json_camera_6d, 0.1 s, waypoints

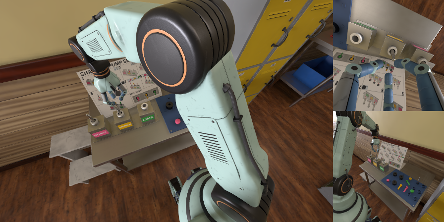R -236 -57 593, -1 54 84, -98 17 -12, 27, tips 0 -21 146, 19 11 146, -19 11 146. Base. Head -21 57. Camera 703, 0 -55 -84
{"arm": {"position": [-0.236, -0.057, 0.593], "rotation": [0.204, 0.822, -0.531, -0.979, 0.168, -0.117], "gripper": 0.027, "thumb": [0.000, -0.021, 0.146], "index": [0.019, 0.011, 0.146], "middle": [-0.019, 0.011, 0.146]}, "base": [0.000, 0.000, 0.000], "head": [-0.371, 0.991]}

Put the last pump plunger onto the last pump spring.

{"arm": {"position": [-0.184, -0.091, 0.595], "rotation": [0.205, 0.821, -0.533, -0.979, 0.169, -0.115], "gripper": 0.028, "thumb": [0.000, -0.022, 0.146], "index": [0.019, 0.011, 0.146], "middle": [-0.019, 0.011, 0.147]}, "base": [0.001, 0.000, 0.000], "head": [-0.368, 0.987]}
